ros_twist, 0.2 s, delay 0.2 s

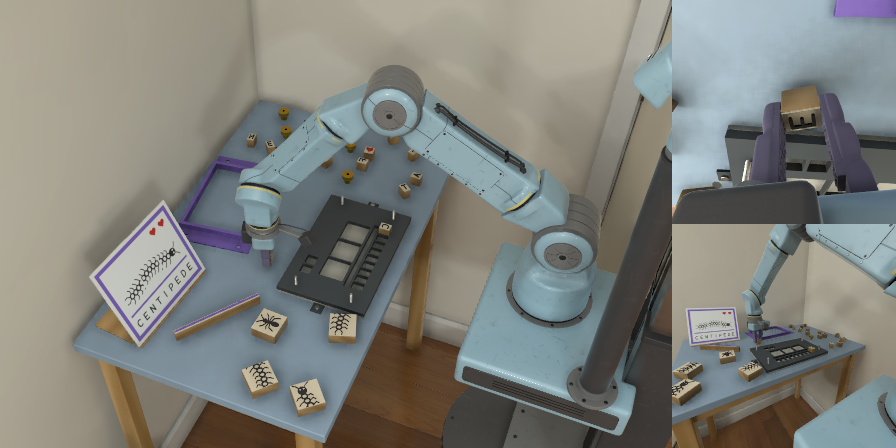R 617 127 34, 0 0 -100, 34 -94 0, 23. Base. Camera 34 1140 1331, 27 -64 -72, -92 -39 0

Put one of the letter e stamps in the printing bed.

twist: {linear: {x: -0.173, y: -0.138, z: 0.068}, angular: {x: -0.01, y: -0.01, z: 1.06}}
gripper: {position: 0.000}
cmd_vel: {linear: {x: 0.000, y: 0.000}, angular: {z: 0.00}}
